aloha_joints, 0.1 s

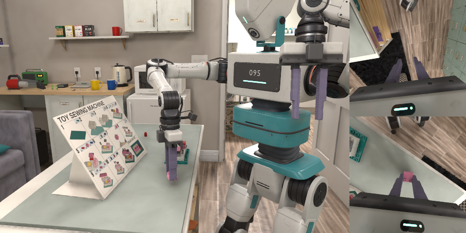R joints 94 25 -106 94 -87 75 -91, 465 -89 874, 0 0 -100, 36 93 0, 31. L joints 134 65 -97 121 -69 110 -81, 354 313 1141, 15 13 -98, -68 73 -1, 41. Torso joints 367. Base. Camera 999 647 1303, -58 -78 -24, -80 60 -2
[2.336, 1.137, -1.699, 2.107, -1.198, 1.915, -1.415, 0.32, 1.645, 0.428, -1.851, 1.640, -1.517, 1.316, -1.582, 0.24, 0.367, 0.000, 0.000, 0.000]

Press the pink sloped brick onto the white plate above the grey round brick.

[2.335, 1.138, -1.700, 2.109, -1.199, 1.915, -1.415, 0.32, 1.719, 0.516, -1.871, 1.767, -1.484, 1.324, -1.300, 0.16, 0.367, 0.000, 0.000, 0.000]
